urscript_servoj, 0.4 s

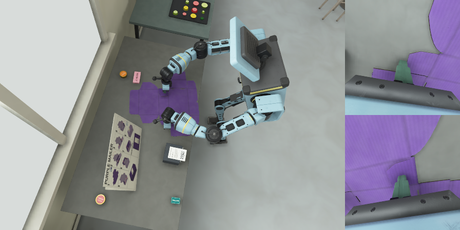R joints 103 5 -82 48 79 -81 40, 637 -47 20, 0 12 -99, 2 -99 -12, 0. L joints 100 27 -77 62 73 -87 35, 633 229 15, 0 1 -100, 2 -100 -1, 0. Torso joints 390. Base. Camera 738 754 1464, -10 -38 -92, -100 3 9
servoj([1.8042, 0.0932, -1.4226, 0.8307, 1.3861, -1.4096, 0.7029]) # right
rq_move(255) # right
servoj([1.7434, 0.4643, -1.3415, 1.0783, 1.2778, -1.5109, 0.6062]) # left
rq_move(255) # left
set_torso([0.390])
set_base([0.000, 0.000, 0.0000])

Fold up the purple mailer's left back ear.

servoj([1.7964, 0.0814, -1.4255, 0.8083, 1.3850, -1.4001, 0.6928]) # right
rq_move(254) # right
servoj([1.7388, 0.4493, -1.3427, 1.0592, 1.2715, -1.5042, 0.6025]) # left
rq_move(254) # left
set_base([0.000, 0.000, 0.0005])
